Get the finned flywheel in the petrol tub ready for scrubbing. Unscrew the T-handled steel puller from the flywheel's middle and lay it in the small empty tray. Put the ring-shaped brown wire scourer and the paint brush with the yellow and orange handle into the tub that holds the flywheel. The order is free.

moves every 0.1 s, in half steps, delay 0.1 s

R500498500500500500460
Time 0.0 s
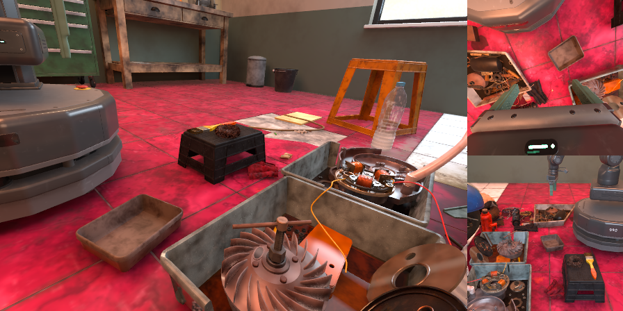C523 R428501333500600500584500554110e413355361

R506502499500506500460
R521510499500514500460
R542522495500528500460
R564532490500544500460
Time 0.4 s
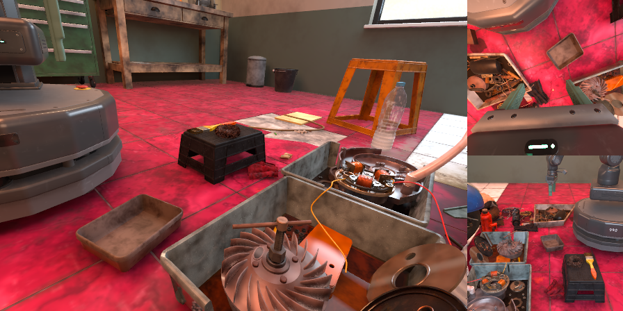C523 R432503333500600500588500548074e415356361

R581540487500554500470
R589544487500560500500
R593546488498562498500
R593546488498564498500
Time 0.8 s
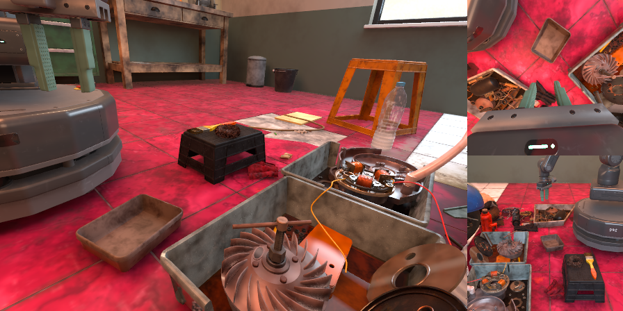C523 R449512331499600500600501508036e426366359

R593546486500564498500
R593544486500564500500
R593544488500564500500
R593546488498564498500
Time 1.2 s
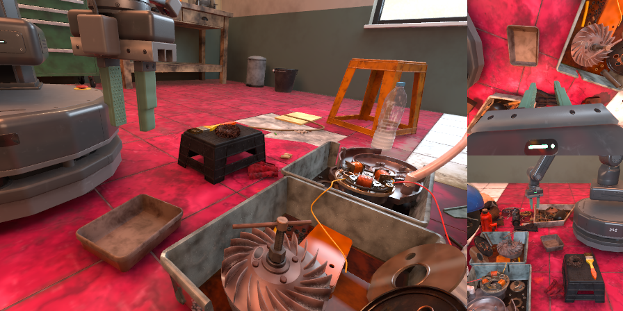C523 R470522328499600500592501461036e438380359

R593546486498564498500
R593544486500564498500
R593544486500564498500
R593546488498564500500
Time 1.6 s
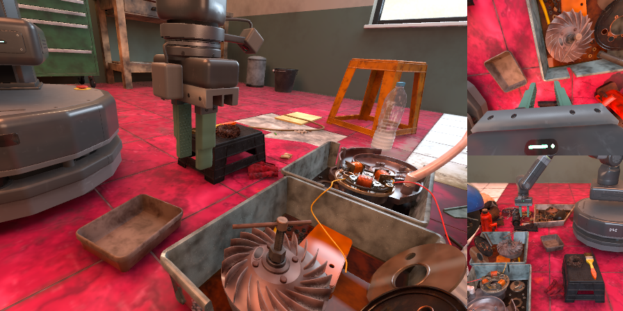C523 R490532325499600501564501423036e448396359

R591544488498560500500
R585540488500556498500
R568532491500546498500
R546522494498532498500
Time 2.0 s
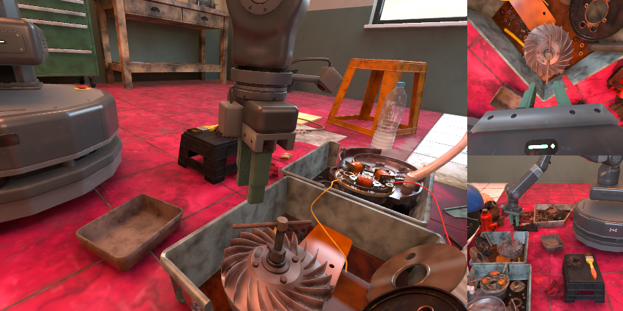C523 R509542323499600501525501403036e455416359

R526510496498518498500
hold
hold
hold
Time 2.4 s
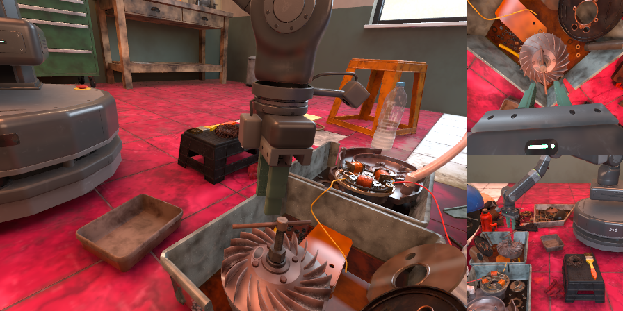C523 R514545322500600500514500401036e457424359

R500498500
hold
hold
hold
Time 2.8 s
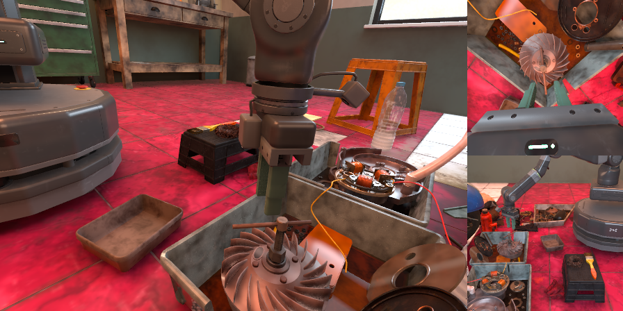C523 R514545322500600500514500401036e457424359

hold
hold
hold
R500496500
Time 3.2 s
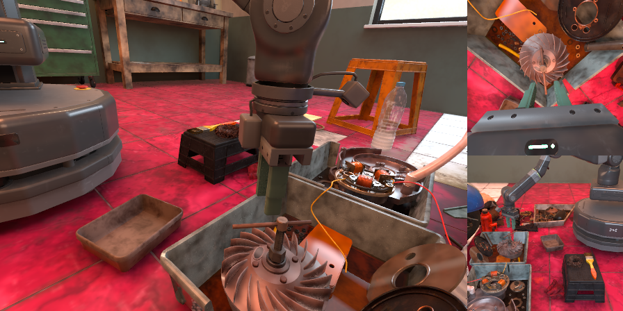C523 R514545322500600500514500401036e457424359

hold
R500496500
hold
hold
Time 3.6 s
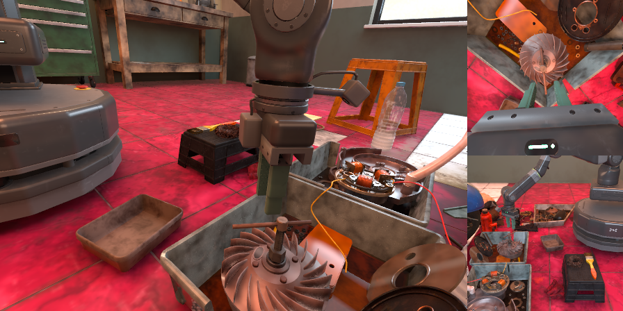C523 R514544322500600500514500401036e457423359

R500500500500500500486
R502510500
R502524502
R502540502
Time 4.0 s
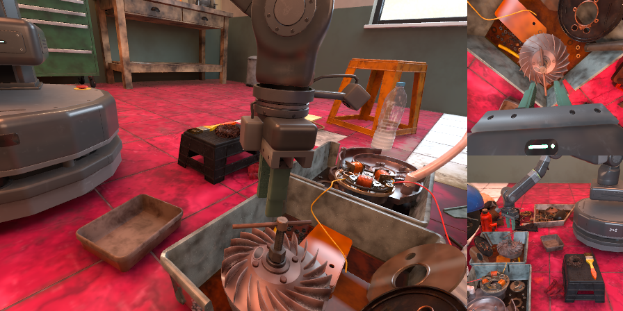C523 R515546322500600500514500401036e457425359

R502548502500498500500
R502542500
R502530500
R500514500
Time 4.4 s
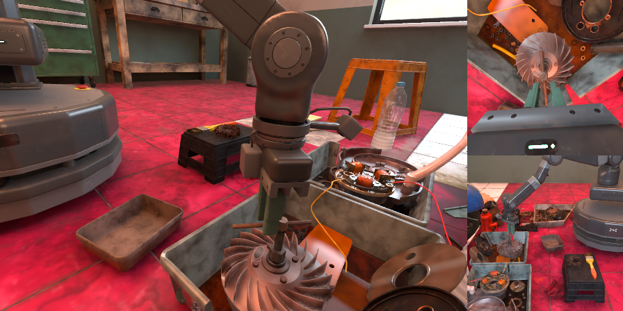C523 R515555322499600500515500401022e458433359

hold
hold
hold
R498498500500500500478
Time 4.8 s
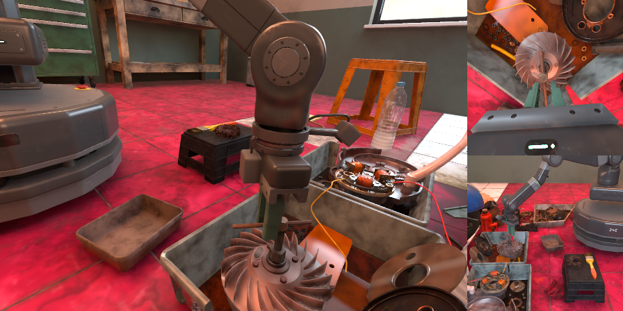C523 R515557322499600500515500401022e458435359

hold
R500498500
hold
hold
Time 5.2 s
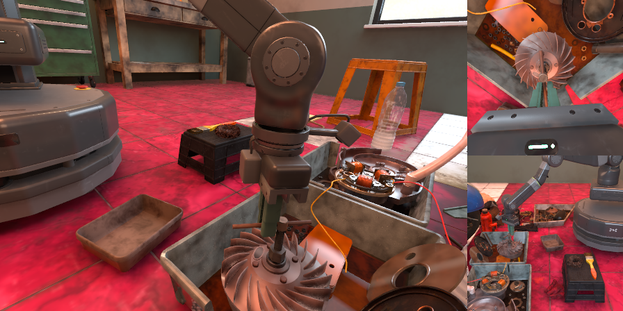C523 R515557322499600500515500401006e458435359

hold
hold
hold
R495516503
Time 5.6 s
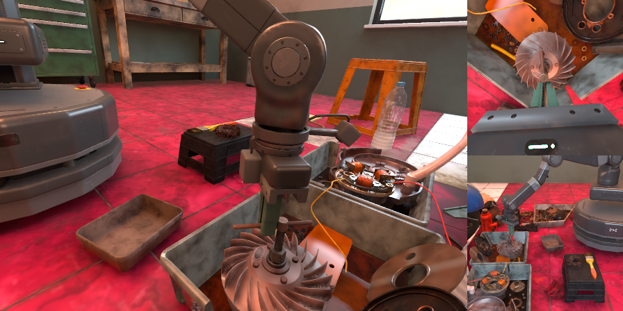C523 R515557322499600500515500401006e458435359

R491532504500498498500
R490536500500478498500
R491536494500456500500
R494536490500436500500
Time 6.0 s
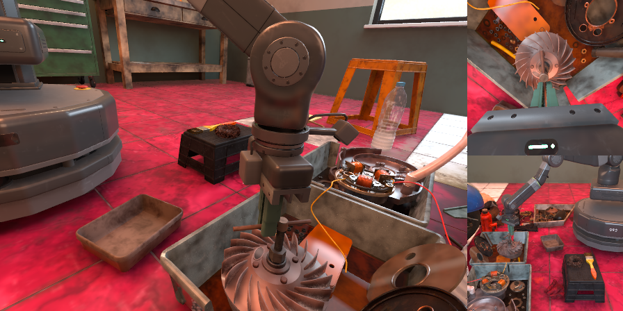C523 R515557322500600500525500403006e458436359

R496536489500424500500
R503536488500408500500
R507536489502396500500
R510532492502392500500
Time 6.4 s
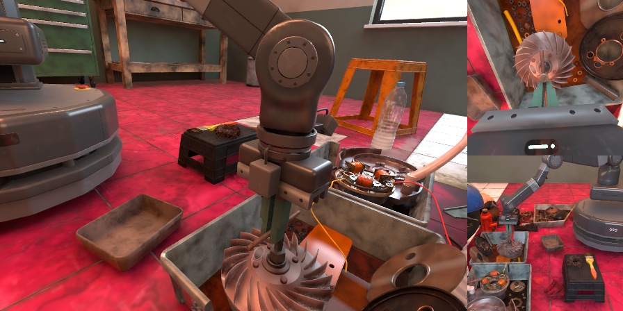C523 R517557319500600499576499435006e457439358

R513530495500392502500
R516524500500392502500
R518518502500392502500
R519512506500392502500
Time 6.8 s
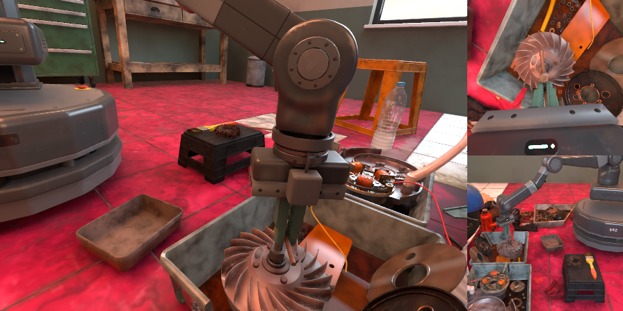C523 R522557317500600500600500510006e457444358

R518508510500392500500
R517508514500392500500
R514508518500390500500
R510508521500390500500
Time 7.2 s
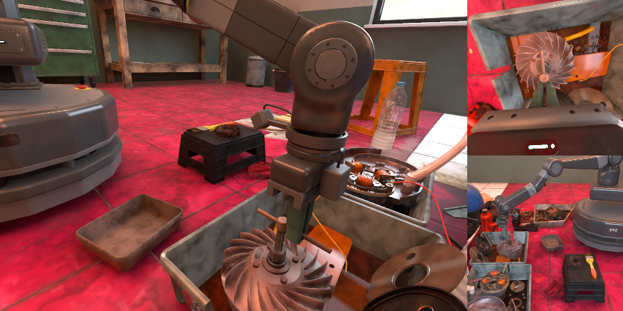C523 R526557320500600500562500579006e458450360

R507508524500392500500
R501508525500392500500
R497508524500390500500
R492508525500390500500
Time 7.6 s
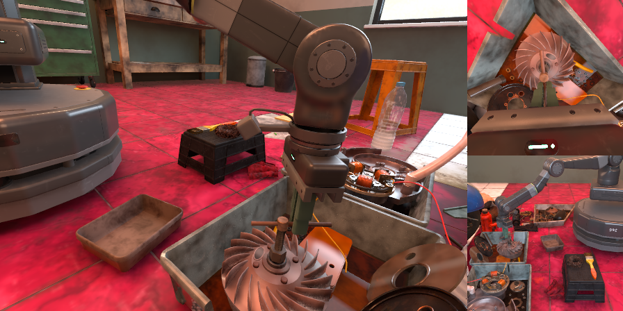C523 R527557324500600500486500599006e459449362

R489508522500392500500
R483508521500392500500
R480508518500390500500
R477508513500390500500
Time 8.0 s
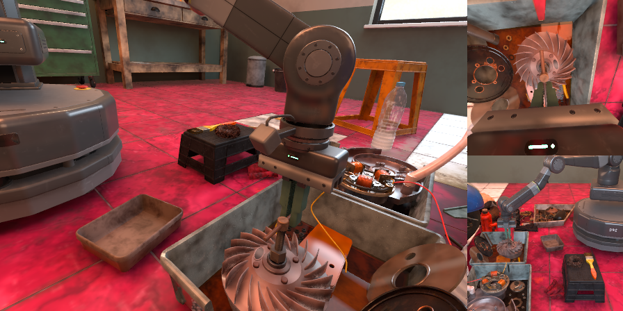C523 R525557328500600500419500558006e459443364

R475508509500392500500
R474508504500392502500
R473508500500390502500
R475508494500390502500
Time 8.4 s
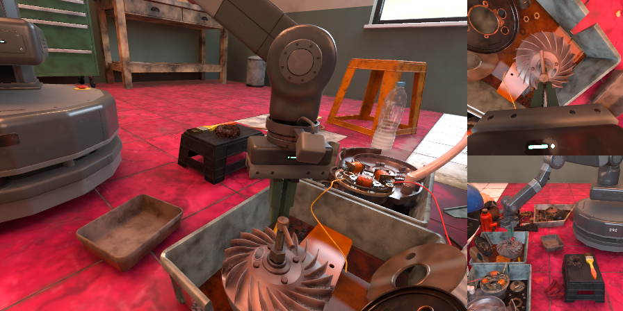C523 R520556329500600500402501482006e459438364

R477506491500394502500
R482502490500408500500
R488498489500428500500
R493498494498458500500
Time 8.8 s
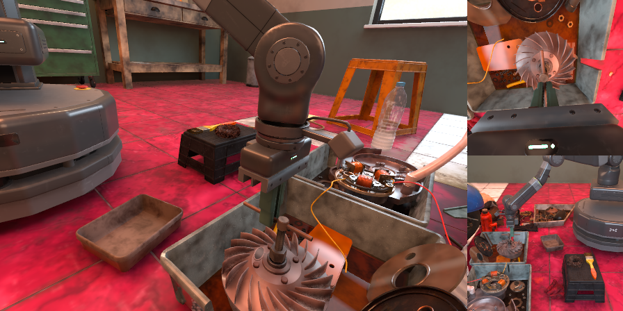C523 R517556327500600501438501422006e459434362

hold
hold
R500498500500500500540
R500498500500500500540
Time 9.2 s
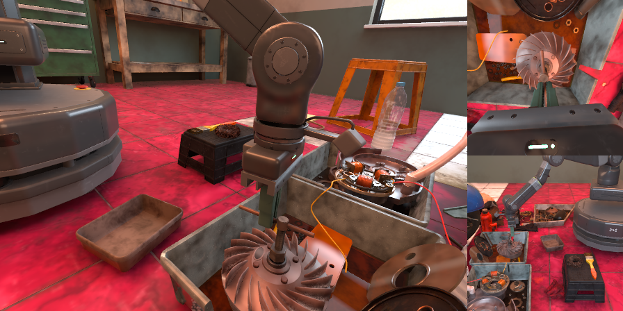C523 R516556327500600501448501415006e459434362

R498498500498500500540
R498498502498500500540
R500498502500500500525
hold
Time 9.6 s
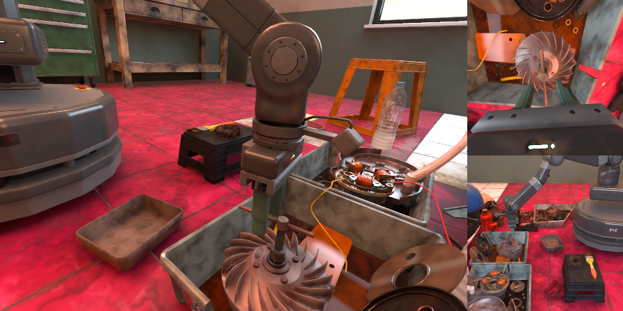C523 R516556327500600500448500415046e459434362

hold
hold
hold
hold
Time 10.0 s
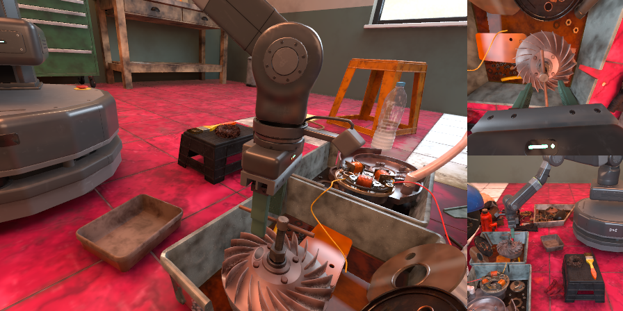C523 R516556327500600500448500415052e459434362

R500484500
R500470500500502500500
R500462500500516500500
R498466500500534500500
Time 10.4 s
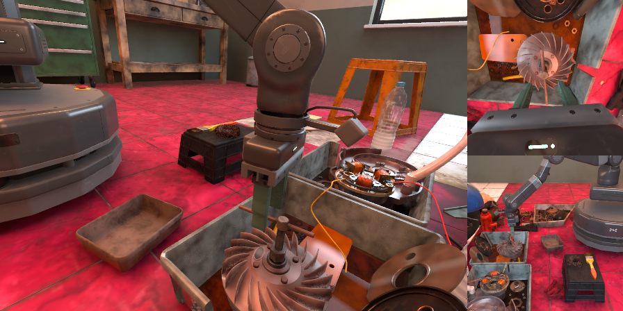C523 R516553327500600500446500416052e458431362

R498478498500564500500
R500492498500592500500
R500498498500604500500
R498498498500606500500
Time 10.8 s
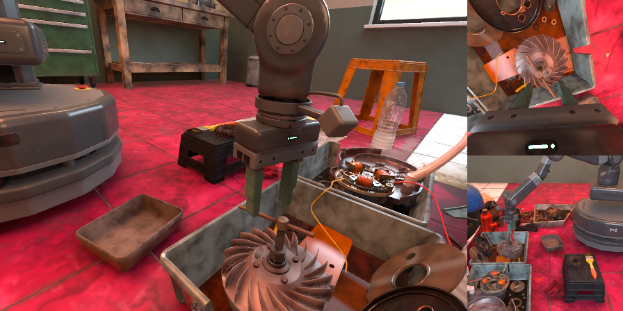C523 R516549326500600500410500456052e458427362

R498498498500606500500
R500498500500606500500
R500498500500606500500
R498498498500606500500
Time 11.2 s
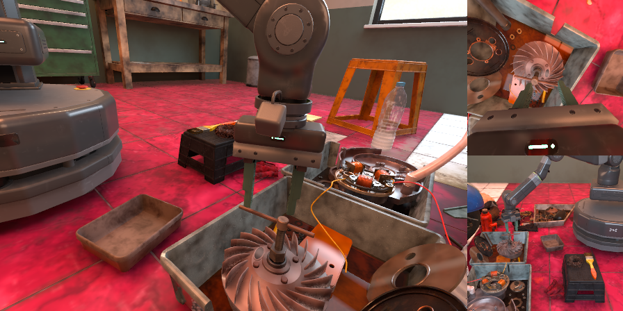C523 R516549326500600500405500533052e458427362

R498498498500606500500
R498498498500606500500
R498498498500604500500
R498498498500604500500
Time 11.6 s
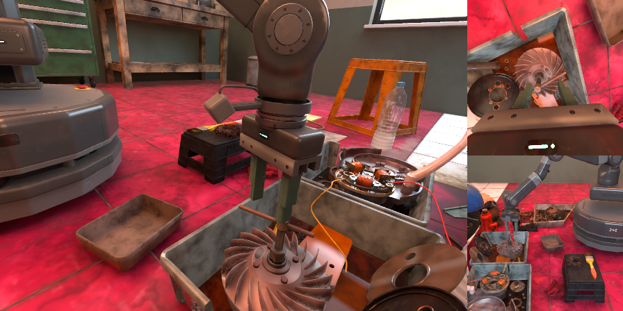C523 R516549326500600500457500590052e458427361

R498498500500606500500
R498498500500606500500
R500498498500606500500
R500498498500606500500
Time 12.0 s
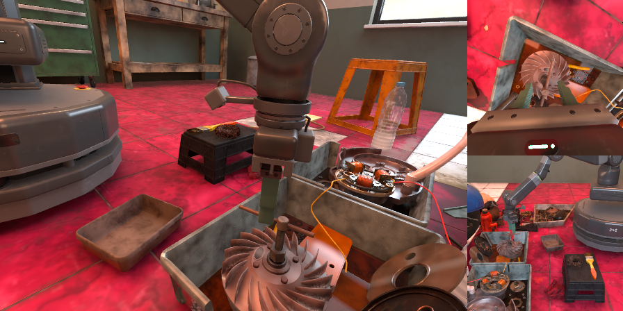C523 R516549325500600500533500594052e458427361

R498498498500606500500
R498496500500606500500
R498496500500606500500
R500498498500606500500
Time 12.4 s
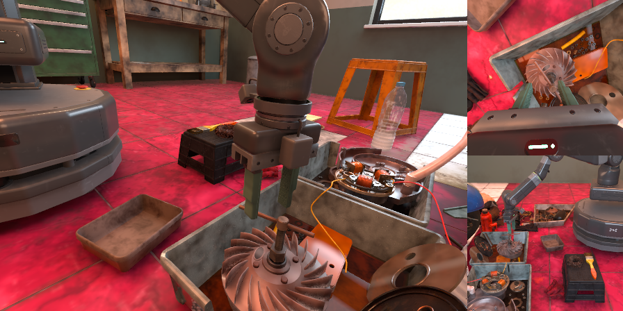C523 R515549325500600500591500542052e458428361

R498498498500606500500
R498498498500606500500
R498498498498606500500
R498498498498606500500
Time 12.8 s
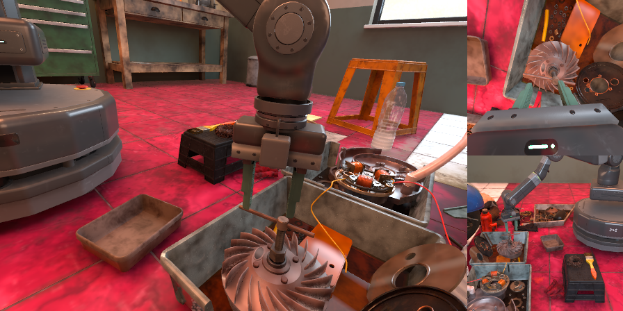C523 R515549324499600500594501465052e458428361

R500498500500606498500
R500498500500606498500
R498498498500606500500
R498498498500600500500
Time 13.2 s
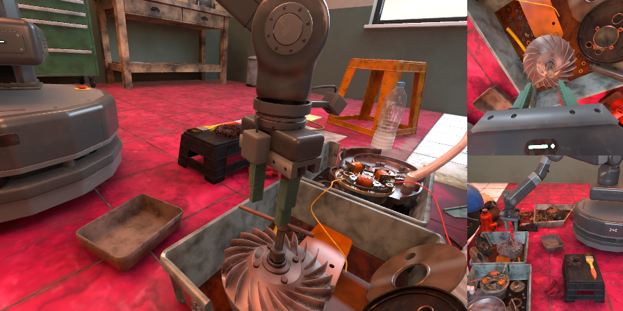C523 R515549324500600500541500409052e458428361

R498506498500578500500
R500514500500550500500
R500524500500524500500
R498528502
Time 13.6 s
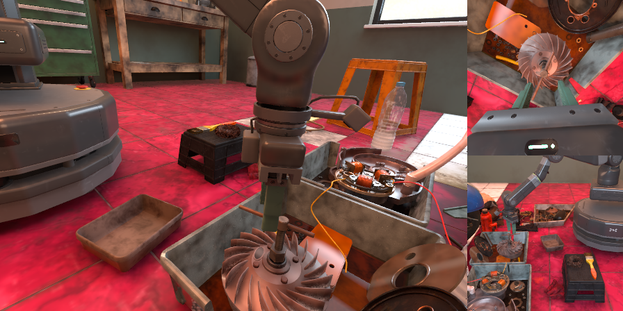C523 R515551324500600500491500400052e458429360

R498522500
R500514500
hold
hold
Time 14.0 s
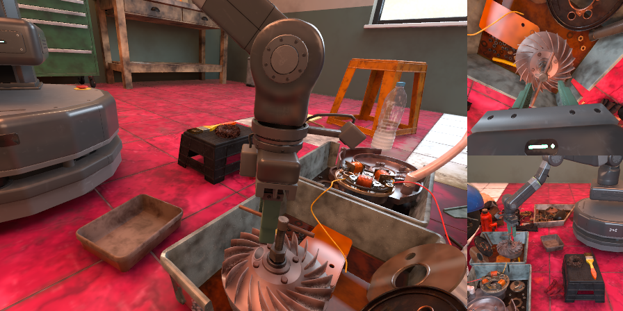C523 R515557324499600500490500400052e458434360

hold
R500498500
R500498500500500500460
R500498500500500500460
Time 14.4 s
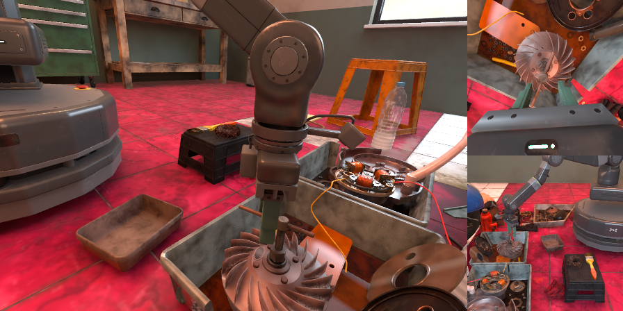C523 R515556324500600500491500400052e458434360

R500498500500500500460
R500498500500500500460
R500498500498500498478
hold
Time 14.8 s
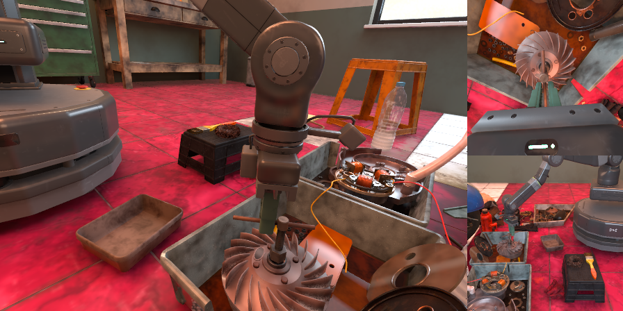C523 R515557324499600500491500400012e458435360

R500496500500500500500
hold
R498498500
hold
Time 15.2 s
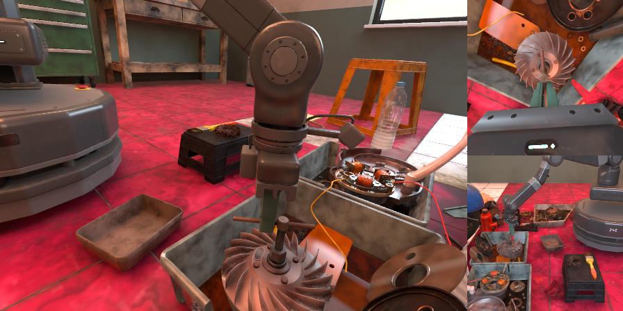C523 R515557324500600500490500400006e458434360

R498498500500500500497
hold
hold
R499498494500474500506
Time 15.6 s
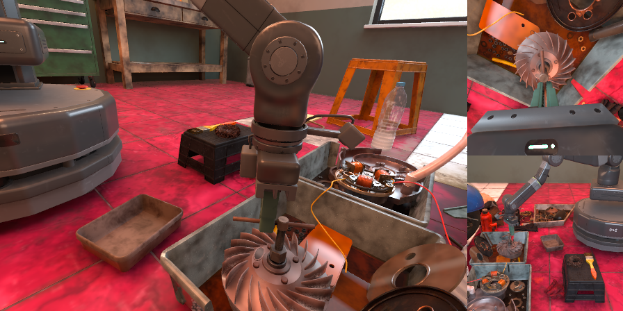C523 R515557324500600500491500400006e458434360

R499498487500442500500
R502498482500418500500
R507498479500402500500
R511496480500394500500
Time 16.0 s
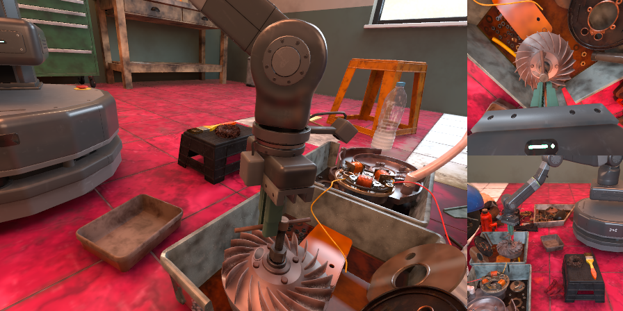C523 R516556321500600500536500407006e458435359

R514496483498392500500
R518496486498392500500
R521496488498392500500
R522496493500392500500
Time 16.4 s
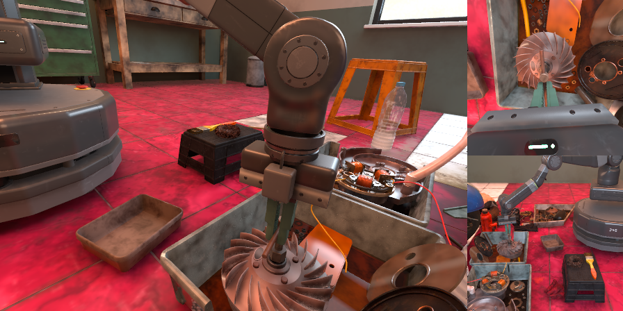C523 R519556318500600500592501462006e457440357

R523496497500392500500
R524496503498392498500
R523496507500392498500
R522496511500392498500
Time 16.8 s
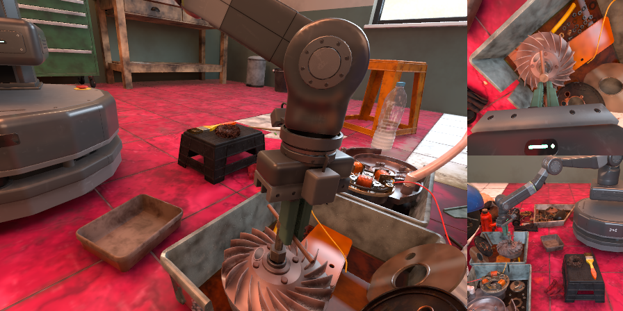C523 R524556318499600500591501541006e457447358

R519496517500392498500
R514496520500392498500
R510496521500394498500
R505496524500394498500
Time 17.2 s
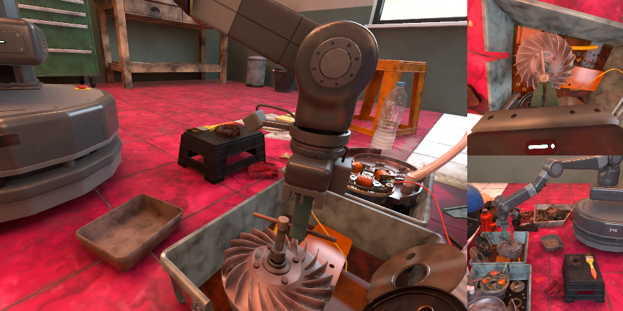C523 R527556321500600500534500594006e458450361

R501496523500392500500
R497496524500392500500
R493496523500392500500
R487496520502392500500
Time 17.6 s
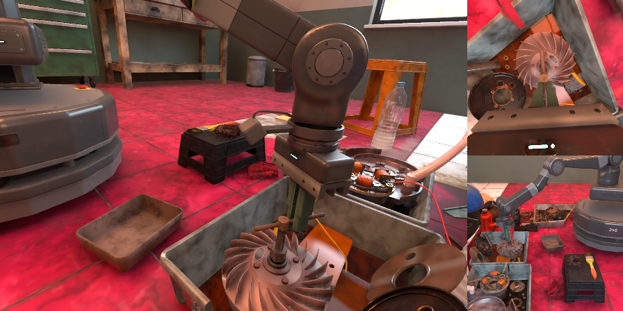C523 R527556326500600499455500589006e459447363

R484496517502392500500
R480496514500392500500
R477496509500392500500
R476496505500394500500
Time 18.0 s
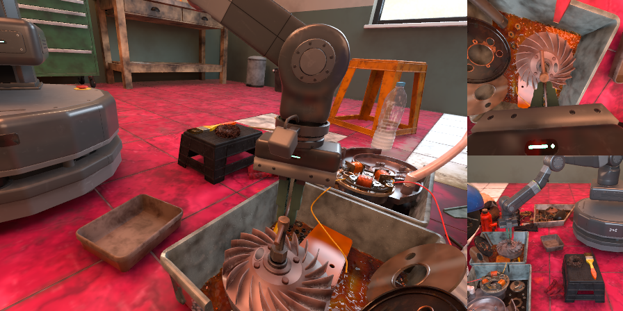C523 R523556329500600500404500529006e460441364

R475496501500394500500
R476496497500392500500
R477496493500394502500
R482496490500410502500
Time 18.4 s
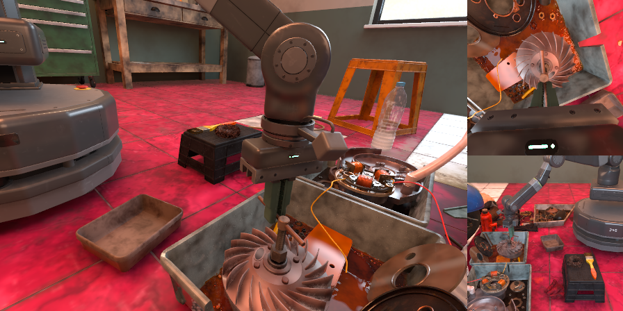C523 R519556329501600500413501451006e459435364

R488496491500430500500
R493498494500460500500
hold
hold
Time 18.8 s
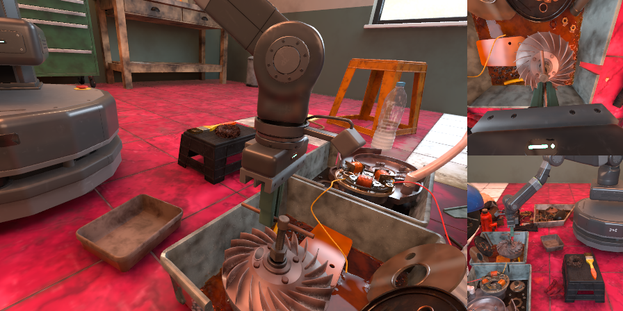C523 R517556327500600500441500419006e459434362

hold
R498498502500500500518
hold
hold
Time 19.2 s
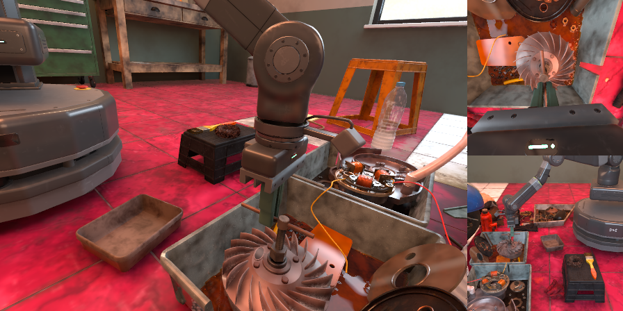C523 R516556327500600500441500419006e459434362

hold
hold
hold
hold
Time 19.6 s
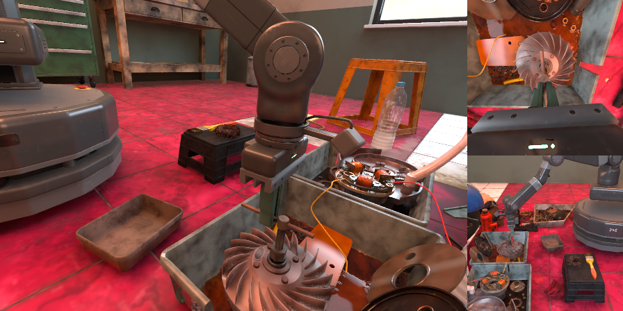C523 R516556327500600500441500419006e459434362

hold
R500496500
hold
hold
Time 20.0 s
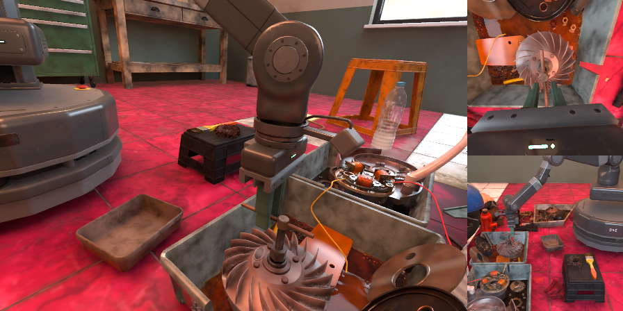C523 R516556327500600500441500419024e459434362

hold
R500484500
R500470500500504500500
R500462500500516500500
